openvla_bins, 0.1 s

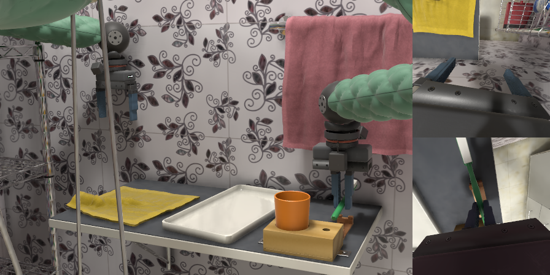R 282 134 1120, 6 98 18, 88 3 -47, 12. L -244 -63 1493, 3 98 18, -80 -9 59, 110. Camera 410, -3 -98 -19

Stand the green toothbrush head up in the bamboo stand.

125 120 122 140 134 116 18 127 128 128 128 128 128 255
